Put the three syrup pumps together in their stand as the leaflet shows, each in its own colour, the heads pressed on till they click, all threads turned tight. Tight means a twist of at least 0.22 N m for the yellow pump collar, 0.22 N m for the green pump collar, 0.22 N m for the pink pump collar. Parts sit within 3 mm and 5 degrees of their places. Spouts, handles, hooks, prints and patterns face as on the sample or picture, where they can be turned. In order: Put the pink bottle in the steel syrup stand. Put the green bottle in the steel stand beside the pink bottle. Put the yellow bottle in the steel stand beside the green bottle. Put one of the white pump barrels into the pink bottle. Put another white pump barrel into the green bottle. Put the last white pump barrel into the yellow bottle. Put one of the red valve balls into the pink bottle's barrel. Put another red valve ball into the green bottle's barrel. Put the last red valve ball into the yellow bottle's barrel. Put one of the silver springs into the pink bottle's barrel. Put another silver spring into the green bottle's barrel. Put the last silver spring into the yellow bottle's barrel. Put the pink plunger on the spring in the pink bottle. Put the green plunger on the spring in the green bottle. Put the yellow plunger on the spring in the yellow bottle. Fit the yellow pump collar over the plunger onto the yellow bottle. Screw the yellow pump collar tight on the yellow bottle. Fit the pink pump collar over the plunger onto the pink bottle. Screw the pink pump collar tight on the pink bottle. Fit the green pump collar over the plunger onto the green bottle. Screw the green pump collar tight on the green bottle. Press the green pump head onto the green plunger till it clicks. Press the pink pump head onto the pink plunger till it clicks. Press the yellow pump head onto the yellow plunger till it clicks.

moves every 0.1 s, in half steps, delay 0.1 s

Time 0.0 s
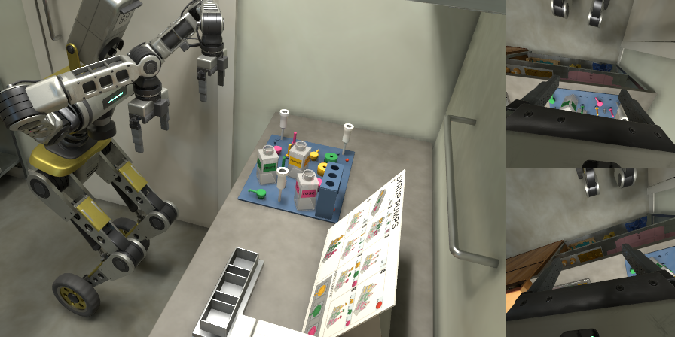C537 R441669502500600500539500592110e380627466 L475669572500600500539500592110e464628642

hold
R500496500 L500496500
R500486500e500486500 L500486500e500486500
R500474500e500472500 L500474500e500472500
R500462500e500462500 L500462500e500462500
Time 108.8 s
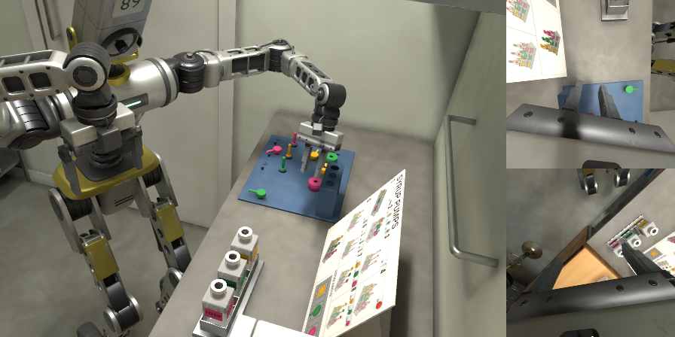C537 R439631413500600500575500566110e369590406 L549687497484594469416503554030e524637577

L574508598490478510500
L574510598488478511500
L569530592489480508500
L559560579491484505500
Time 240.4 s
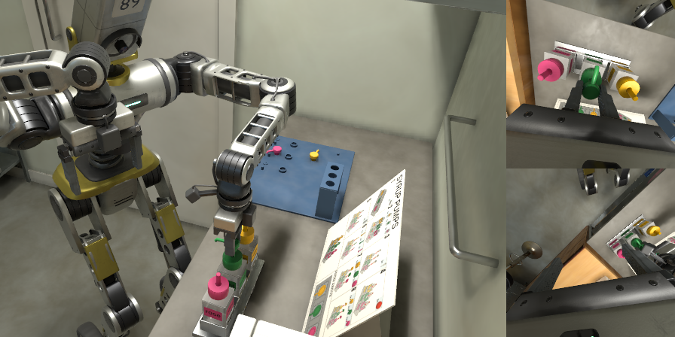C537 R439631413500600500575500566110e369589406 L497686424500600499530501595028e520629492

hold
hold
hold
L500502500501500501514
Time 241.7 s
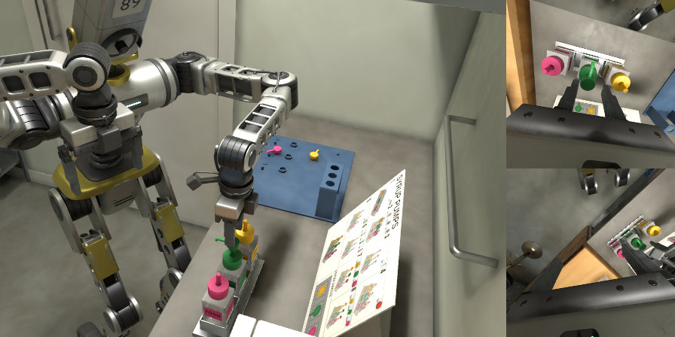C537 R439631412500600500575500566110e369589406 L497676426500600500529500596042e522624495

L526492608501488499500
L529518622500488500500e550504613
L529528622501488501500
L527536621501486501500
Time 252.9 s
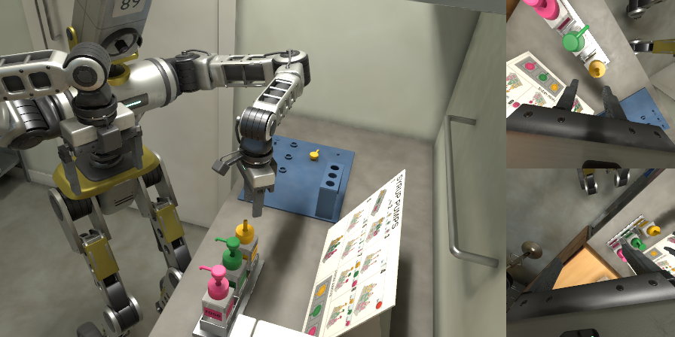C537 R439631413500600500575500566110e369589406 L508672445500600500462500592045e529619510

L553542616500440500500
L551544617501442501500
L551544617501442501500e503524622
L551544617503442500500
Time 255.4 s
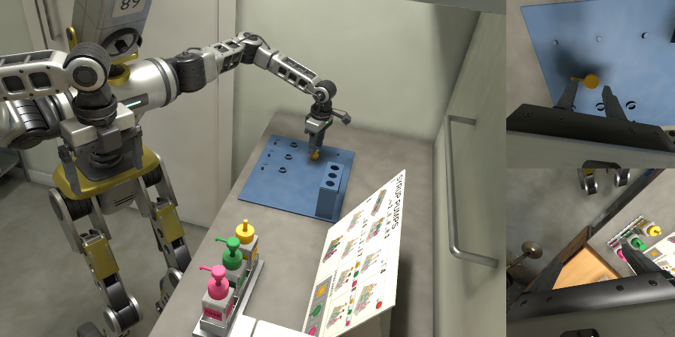C537 R439631413500600500575500566110e369589406 L562717568500600500443500418045e501642600

L500500500500530500500
L500500500500548500500
L501500499500560500500
L500500500500566500500e500500500
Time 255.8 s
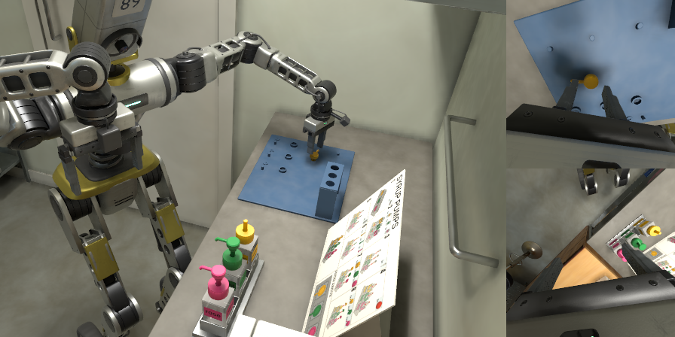C537 R439631413500600500575500566110e369589406 L562717568500600500427500432045e501642600

L500500500500568500500
L500500500500568500500
L500500500500566500500e500500500
L500500500500566500500
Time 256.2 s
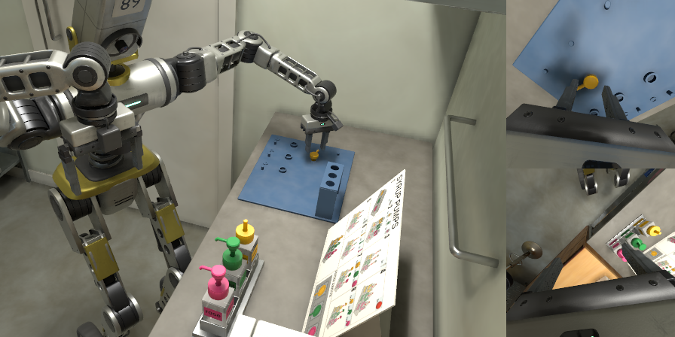C537 R439631413500600500575500566110e369589406 L562717568500600500403500475045e501641600

L500500500500566500500
L499500499500566500500e500502500
L499500499500562500500
L500500500500550500500
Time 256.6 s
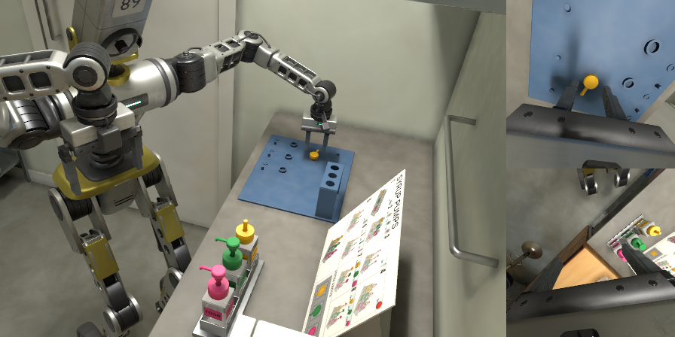C537 R439631413500600500575500566110e369589406 L562717568500600500403500524045e501641600

L500500500500534500500
L500500500500518500500
hold
hold
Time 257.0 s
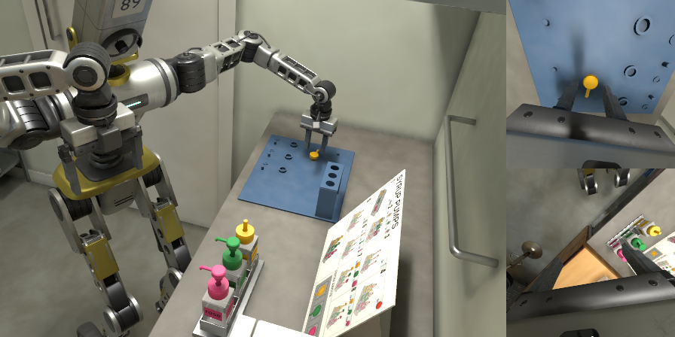C537 R439631413500600500575500566110e369589406 L562717568500600500413500549045e501641600

L501520501
L501540501
L500542500e511504492
L500532500e510504493
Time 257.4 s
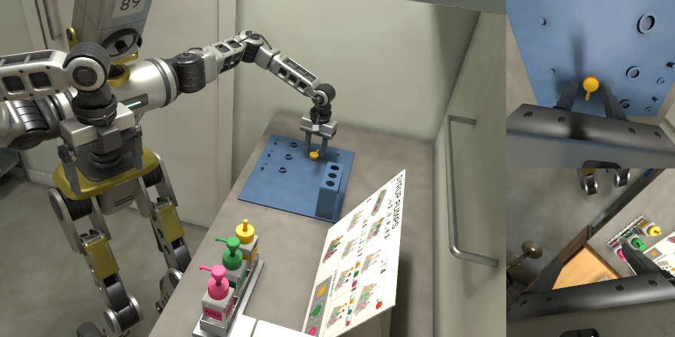C537 R439631413500600500575500566110e369589406 L563721568500600500413500549045e503641599

L500518500e503502497
Le501502499
hold
L500500500500500500477
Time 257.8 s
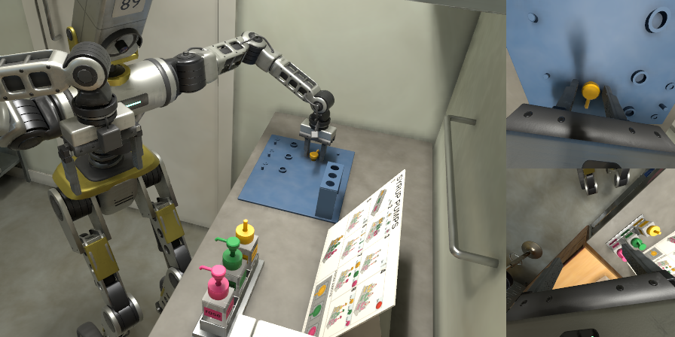C537 R440631413500600500575500566110e369589406 L562726568500600500413500549045e504641598

hold
hold
hold
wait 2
L495480489500496500490
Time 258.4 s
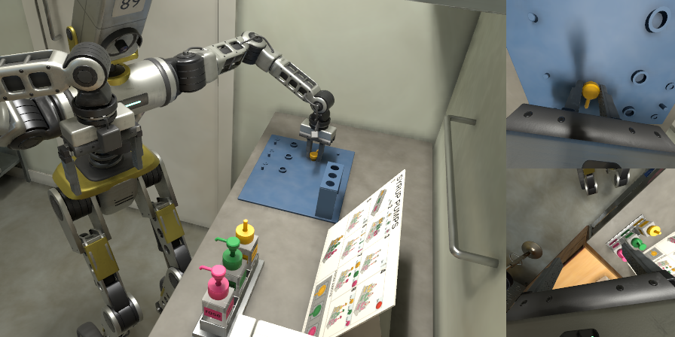C537 R439631413500600500575500566110e369589406 L562726568500600500413500549029e504641598

L488462473500488500500
L472456439500474500500
L457458409500462500500e501504499
L448458394499458501500
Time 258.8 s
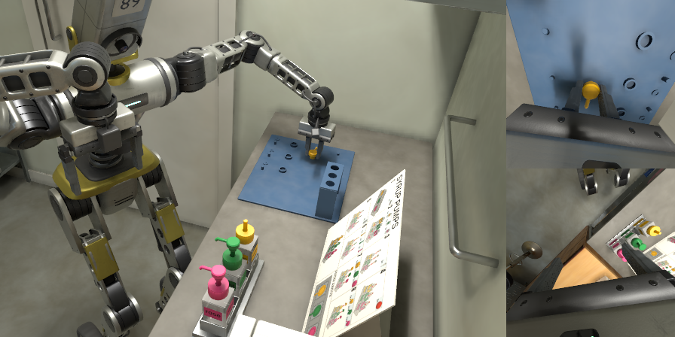C537 R439631413500600500575500566110e369589406 L559719561501600500409501540028e503641599

L448456391499456501500
L447458390500454503500
L447458390500454500500
L446458391500454500500
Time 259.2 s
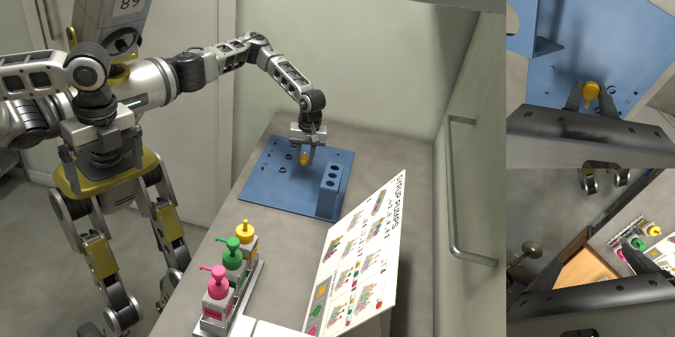C537 R439631413500600500575500566110e369589406 L548710538500600500400500509028e508640596

L447458393499454501500
L448458391499454501500
L448458391500454500500
L448458391500454500500
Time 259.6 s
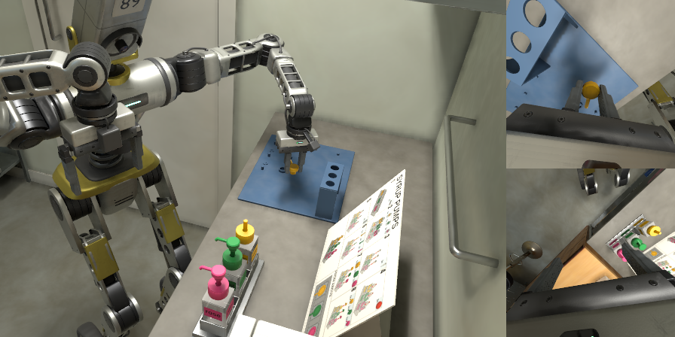C537 R439631413500600500575500566110e369589406 L537701515500600500403500476028e520637584

L447458390499454501500e552464401
L448458391499454501500
L448458391500454500500
L447458393500454500500
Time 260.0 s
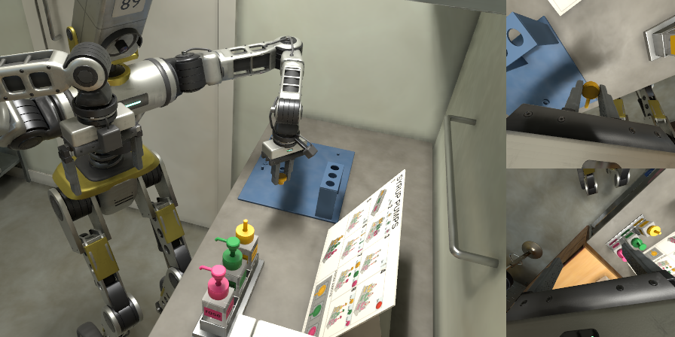C537 R439631413500600500575500566110e369589406 L526692491500600500416500445028e532630562

L447458393500454500500
L447458390497454500500
L447458390497454500500e488462384
L448458394499456501500
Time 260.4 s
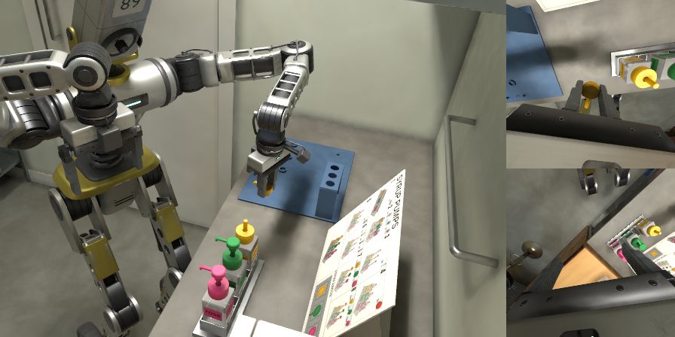C537 R439631413500600500575500566110e369589406 L515683467500600501439501421028e535623536

L452462401500458500500
L463478424500468500500
L477492453499480499500
L491500479
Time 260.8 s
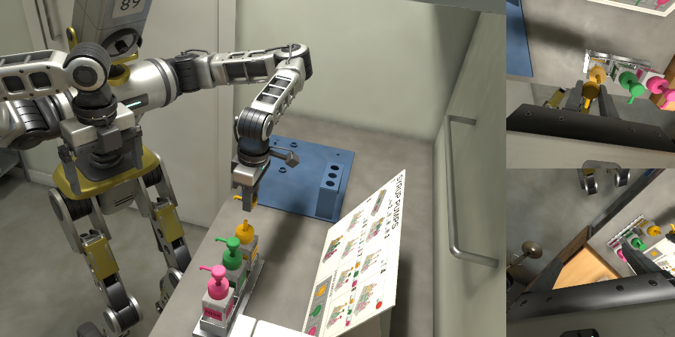C537 R439631412500600500575500566110e369589406 L505675447500600501465501406028e530617514

hold
hold
hold
hold
L499516501
